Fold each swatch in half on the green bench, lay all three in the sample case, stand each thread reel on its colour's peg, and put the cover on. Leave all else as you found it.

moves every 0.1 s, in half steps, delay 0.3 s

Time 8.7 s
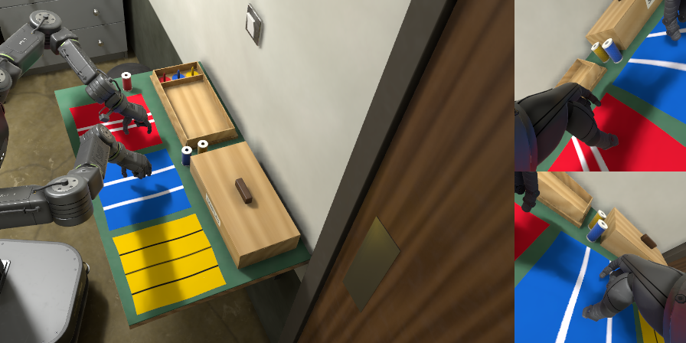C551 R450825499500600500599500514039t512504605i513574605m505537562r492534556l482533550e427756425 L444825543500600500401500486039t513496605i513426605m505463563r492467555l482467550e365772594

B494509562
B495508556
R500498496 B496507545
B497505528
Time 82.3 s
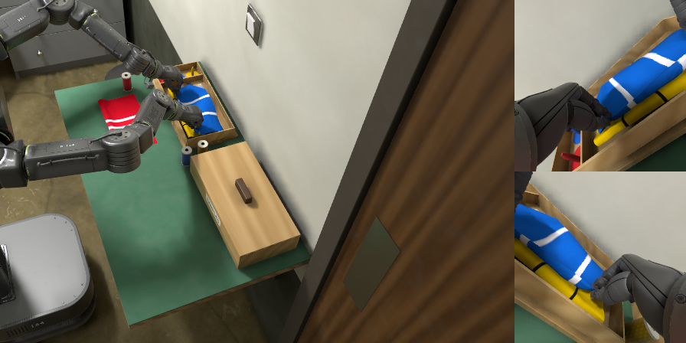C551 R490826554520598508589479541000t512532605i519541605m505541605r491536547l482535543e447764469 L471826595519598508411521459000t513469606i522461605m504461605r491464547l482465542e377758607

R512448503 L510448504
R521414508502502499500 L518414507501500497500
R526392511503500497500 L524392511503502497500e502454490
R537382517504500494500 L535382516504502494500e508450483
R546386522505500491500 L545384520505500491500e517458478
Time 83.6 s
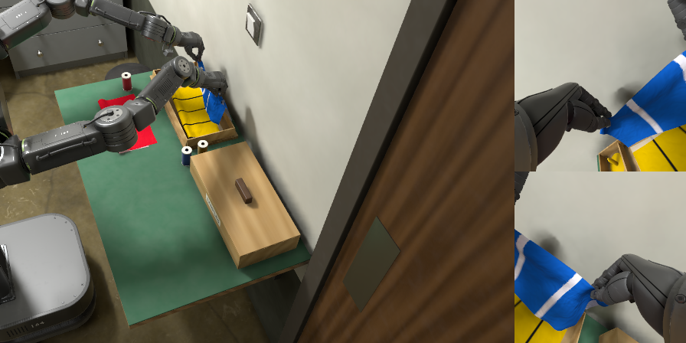C551 R509794563528595513586469539000t512532605i519541605m505541605r491536547l482535543e443754479 L491794603529595513413532461000t513469606i522461605m504461605r491464547l482465542e383748599

R442578470497500508500 L442578470497500508500e481516521
R437574468496500510500 L437574468496500510500e477518523
R434574467494500511500 L434572467494500511500e479520522
R437570468494500511500 L435570469494500511500
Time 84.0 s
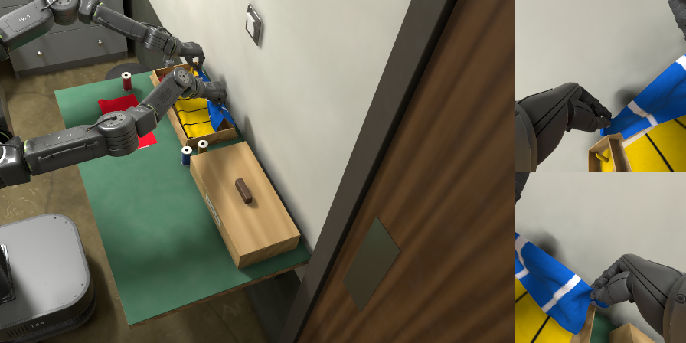C551 R506808561528595513587469539000t512532605i519541605m505541605r491536547l482535543e445760475 L487808602528595513413531461000t513469606i522461605m504461605r491464547l482465542e382754602

R443560472494500511500 L443562472494500511500
R453548476 L453550476496500510500
R470530485498500505500 L470530485
hold
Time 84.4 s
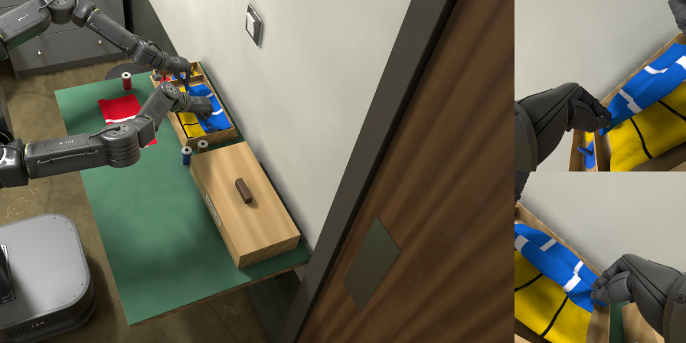C551 R495820556522597510588476540000t512532605i519541605m505541605r491536547l482535543e447763470 L476820597522597510412525460000t513469606i522461605m504461605r491464547l482465542e377757606

R494504496499500503500 L494502496
hold
hold
hold
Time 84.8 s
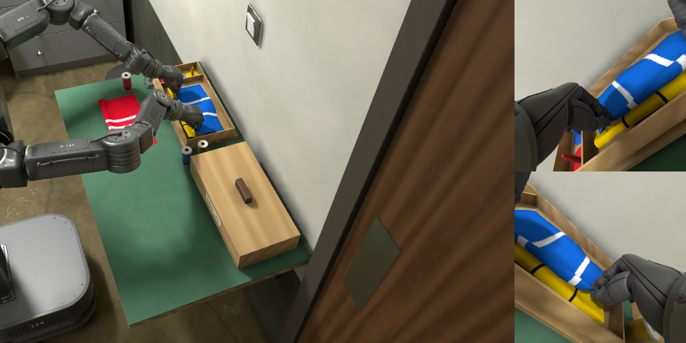C551 R490826554519598509589479540000t512532605i519541605m505541605r491536547l482535543e447764469 L471826595519598509411521460000t513469606i522461605m504461605r491464547l482465542e376758607

R507476501501500497500 L505478502501500497500
R516454506502500495500 L516454506502500495500
R531426513505500491500 L532428515503500492500e509474490
R545410520505500487500 L546412522506500489500e514466483
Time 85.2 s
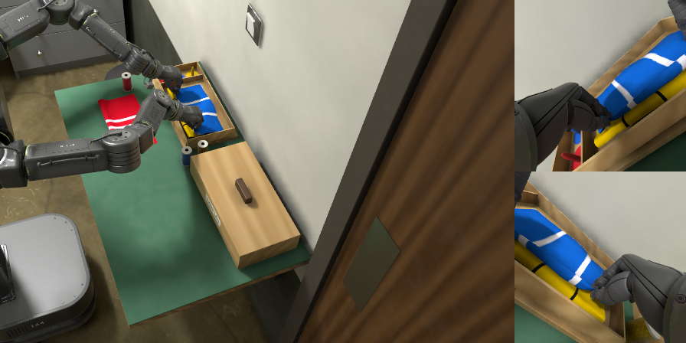C551 R490826554518598509589480540000t512532605i519541605m505541605r491536547l482535543e447764469 L471826595519598509411521460000t513469606i522461605m504461605r491464547l482465542e376758607

R559406527507500486500 L559406527507498486500
R565412531507500486500 L565412531506498484500
R560432529505500487500 L560430529505500487500
R549450523504500490500 L549450523504500490500
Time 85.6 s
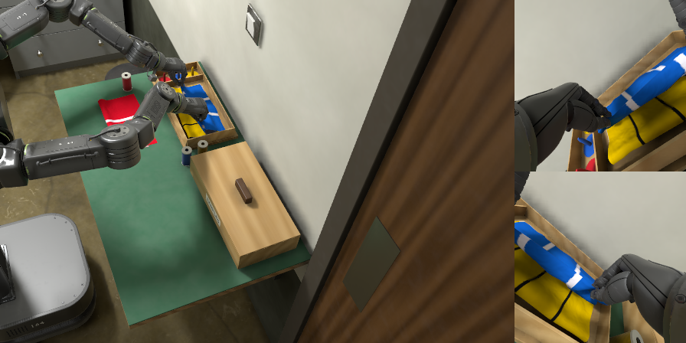C551 R495816556523597510588475540000t512532605i519541605m505541605r491536547l482535543e447760470 L476816597523597510412525460000t513469606i522461605m504461605r491464547l482465542e377754606

R529470512503500492500 L529472512
hold
L502494499
hold
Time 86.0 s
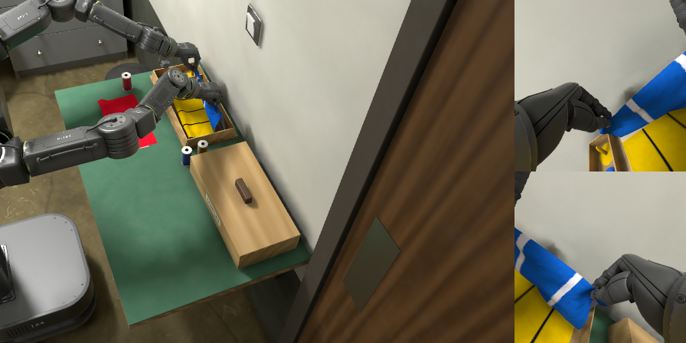C551 R506803561529595513586468539000t512532605i519541605m505541605r491536547l482535543e445757476 L487803602529595513414532461000t513469606i522461605m504461605r491464547l482465542e381752602

L497498499502500499500
hold
hold
hold
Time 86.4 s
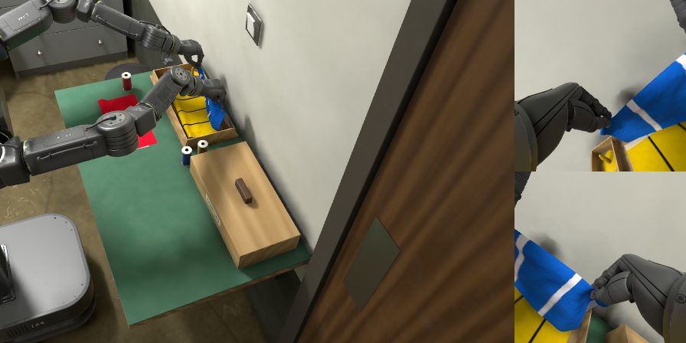C551 R508801562531594514586466539000t512532605i519541605m505541605r491536547l482535543e444757477 L489801603531594514414534461000t513469606i522461605m504461605r491464547l482465542e382752601

hold
hold
hold
R505478502 L506478499
